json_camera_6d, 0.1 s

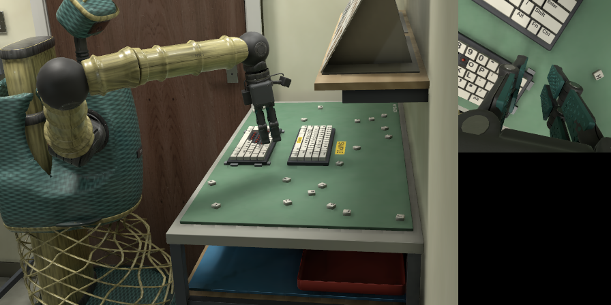R 107 -50 1660, 21 92 32, 5 32 -95, 31. Base. Camera 600, -7 -94 -33
{"arm": {"position": [0.107, -0.050, 1.660], "rotation": [0.976, -0.217, -0.021, 0.051, 0.320, -0.946], "gripper": 0.031}, "base": [0.000, 0.000, 0.000]}

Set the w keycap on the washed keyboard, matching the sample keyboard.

{"arm": {"position": [0.060, -0.032, 1.626], "rotation": [0.965, -0.219, 0.143, 0.206, 0.299, -0.932], "gripper": 0.030}, "base": [0.000, 0.000, 0.000]}
